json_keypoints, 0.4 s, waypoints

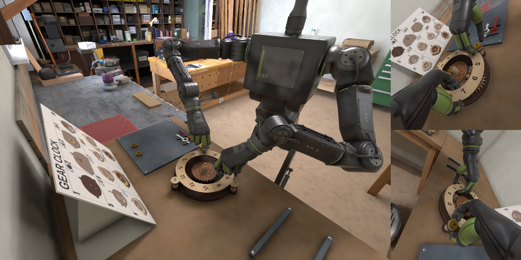R 423 -117 908, -1 0 -100, 47 89 0, 31, tips 15 24 124, 24 70 125, 7 70 125, -10 40 66, -21 39 59. L 466 46 895, 2 -1 -100, -62 78 -2, 27, tips 15 -26 124, 24 -66 125, 5 -70 125, -10 -43 56, -22 -42 51. Base. Camera 886 252 1362, -63 -55 -54, -67 75 2
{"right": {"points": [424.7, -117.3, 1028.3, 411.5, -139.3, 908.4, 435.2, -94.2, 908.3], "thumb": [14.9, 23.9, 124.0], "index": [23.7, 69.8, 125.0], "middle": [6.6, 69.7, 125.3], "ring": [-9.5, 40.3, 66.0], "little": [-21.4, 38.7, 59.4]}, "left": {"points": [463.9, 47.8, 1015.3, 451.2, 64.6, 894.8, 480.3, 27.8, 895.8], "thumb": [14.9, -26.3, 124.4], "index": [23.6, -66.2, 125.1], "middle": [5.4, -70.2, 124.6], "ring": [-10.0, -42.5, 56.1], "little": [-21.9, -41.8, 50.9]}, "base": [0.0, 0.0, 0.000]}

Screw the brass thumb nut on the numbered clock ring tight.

{"right": {"points": [424.7, -117.2, 1028.5, 413.7, -135.2, 908.6, 433.1, -98.2, 908.5], "thumb": [14.9, 27.9, 124.0], "index": [23.7, 65.8, 125.0], "middle": [6.6, 63.6, 125.3], "ring": [-9.5, 40.2, 66.0], "little": [-21.2, 38.7, 59.4]}, "left": {"points": [464.4, 48.3, 1015.2, 456.4, 59.2, 894.9, 476.5, 34.2, 895.6], "thumb": [21.1, -43.0, 120.1], "index": [22.7, -60.1, 124.0], "middle": [5.4, -58.2, 121.6], "ring": [-10.1, -42.8, 56.1], "little": [-21.5, -41.8, 50.8]}}
